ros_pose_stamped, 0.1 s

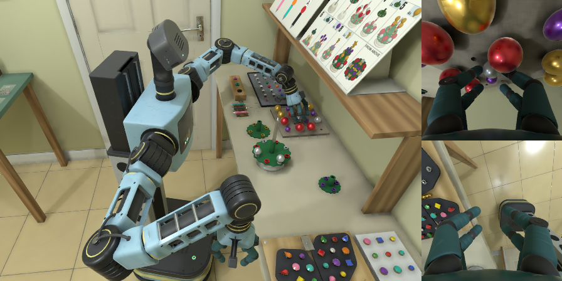R 336 -422 939, 0 0 -100, -100 -1 0, 36, tips 19 -26 131, 19 26 131, -19 26 131, -19 -26 131. L 579 363 824, 51 -16 -85, 31 95 0, 28, tips 19 22 131, 19 -23 132, -19 -23 132, -19 23 131. Base. Camera 340 -765 1601, -13 74 -65, 99 17 0
right_pose: {position: {x: 0.3356, y: -0.4215, z: 0.9394}, orientation: {x: 0.712, y: -0.702, z: 0.000, w: 0.003}}
right_gripper: {position: 0.0358}
right_thumb: {thumb_x: 0.0186, thumb_y: -0.0258, thumb_z: 0.1309}
right_index: {index_x: 0.0186, index_y: 0.0262, index_z: 0.1310}
right_middle: {middle_x: -0.0186, middle_y: 0.0258, middle_z: 0.1309}
right_ring: {ring_x: -0.0186, ring_y: -0.0258, ring_z: 0.1308}
left_pose: {position: {x: 0.5792, y: 0.3631, z: 0.8240}, orientation: {x: 0.154, y: 0.948, z: -0.042, w: 0.274}}
left_gripper: {position: 0.0281}
left_thumb: {thumb_x: 0.0186, thumb_y: 0.0218, thumb_z: 0.1314}
left_index: {index_x: 0.0186, index_y: -0.0225, index_z: 0.1318}
left_middle: {middle_x: -0.0186, middle_y: -0.0227, middle_z: 0.1316}
left_ring: {ring_x: -0.0186, ring_y: 0.0228, ring_z: 0.1313}
base: {forward: 0.0000, left: 0.0000, turn_left: 0.000}

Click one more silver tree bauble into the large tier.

right_pose: {position: {x: 0.3356, y: -0.4214, z: 0.9395}, orientation: {x: 0.712, y: -0.702, z: 0.000, w: 0.003}}
right_gripper: {position: 0.0360}
right_thumb: {thumb_x: 0.0186, thumb_y: -0.0257, thumb_z: 0.1309}
right_index: {index_x: 0.0186, index_y: 0.0260, index_z: 0.1310}
right_middle: {middle_x: -0.0186, middle_y: 0.0255, middle_z: 0.1311}
right_ring: {ring_x: -0.0186, ring_y: -0.0257, ring_z: 0.1309}
left_pose: {position: {x: 0.5791, y: 0.3629, z: 0.8294}, orientation: {x: 0.154, y: 0.948, z: -0.042, w: 0.274}}
left_gripper: {position: 0.0116}
left_thumb: {thumb_x: 0.0186, thumb_y: 0.0143, thumb_z: 0.1285}
left_index: {index_x: 0.0186, index_y: -0.0101, index_z: 0.1269}
left_middle: {middle_x: -0.0186, middle_y: -0.0109, middle_z: 0.1271}
left_ring: {ring_x: -0.0186, ring_y: 0.0115, ring_z: 0.1274}
base: {forward: 0.0000, left: 0.0001, turn_left: 0.000}
